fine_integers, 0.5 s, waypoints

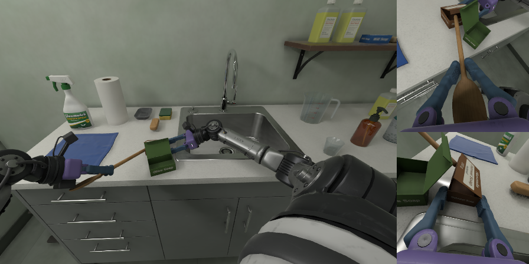R 579 -398 928, 64 69 -35, 73 -68 0, 60. L 553 -145 995, 2 -79 -62, -84 -35 42, 9. Camera 101 -65 1370, 57 -62 -54, -73 -68 0
57926,-39808,92806,-20755,-9094,-14390,5979,55315,-14533,99470,20249,-10802,5465,894

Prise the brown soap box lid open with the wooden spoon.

57987,-39802,92801,-20837,-9117,-14308,5797,56962,-17291,101989,20269,-10795,5496,0
